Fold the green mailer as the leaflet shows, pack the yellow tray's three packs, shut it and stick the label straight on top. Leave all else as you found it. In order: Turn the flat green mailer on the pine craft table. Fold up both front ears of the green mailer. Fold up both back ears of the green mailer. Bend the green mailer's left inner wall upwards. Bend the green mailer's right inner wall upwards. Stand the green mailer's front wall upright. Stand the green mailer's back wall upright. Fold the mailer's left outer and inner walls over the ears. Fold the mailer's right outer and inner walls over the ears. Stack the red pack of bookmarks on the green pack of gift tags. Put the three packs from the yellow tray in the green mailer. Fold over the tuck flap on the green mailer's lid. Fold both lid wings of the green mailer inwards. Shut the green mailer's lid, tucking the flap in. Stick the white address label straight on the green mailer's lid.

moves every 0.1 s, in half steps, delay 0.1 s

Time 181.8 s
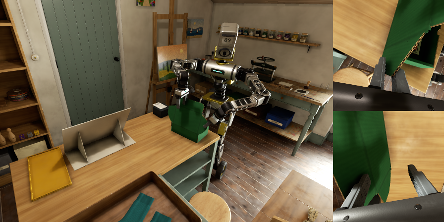C530 R537659542500600499443500418065e526605614 L575679511455583532557499582014e665628524

R499558503501500502497
R495558496 L504500495504498492494
R495550493501498502491 L502500496504498492504
R494540492
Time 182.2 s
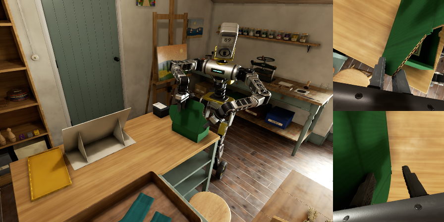C530 R536667542501600500443500418051e526609613 L575679511455583533558499582013e665628524

R492542488499500503488 L502498499502498496500
R490532485
R492514488
hold
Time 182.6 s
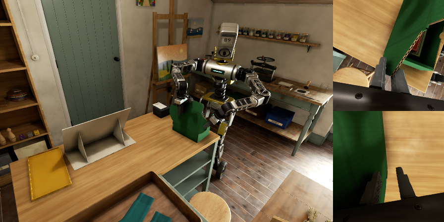C530 R535674540501600501443502418029e527613611 L575679511456584533556498582011e664628524

hold
R499502498498498501488
hold
R499500498498500501527
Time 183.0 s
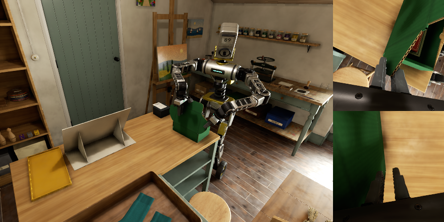C530 R535674539501600501443501418017e528613610 L575679511456584533556497583010e664628524

hold
hold
hold
R501500502499500503522
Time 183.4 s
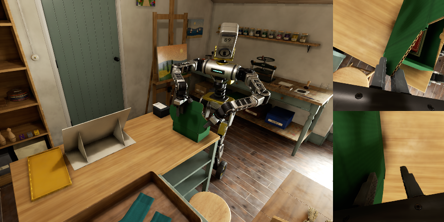C530 R534674539501600500443501418044e528613610 L575679511456584533556497583010e664628524

R505488507
R510472515498500501520
R512452518
R514438520e486464519
